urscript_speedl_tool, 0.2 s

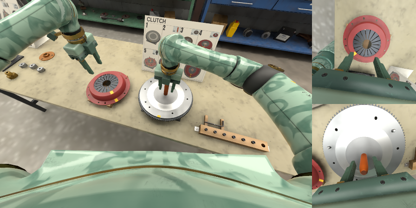R 52 416 324, 0 100 0, 96 0 -29, 50. L -284 336 389, 0 100 0, 29 0 96, 60. Base. Camera 528, 0 87 49, 100 0 0

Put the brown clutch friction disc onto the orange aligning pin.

speedl(in_tool([0.002, -0.001, -0.032, 0.00, 0.00, 0.00]), a=5) # right
rq_move(139) # right
speedl(in_tool([0.000, 0.000, 0.000, 0.00, 0.00, 0.00]), a=5) # left
rq_move(117) # left
set_base([0.000, 0.000, 0.00])
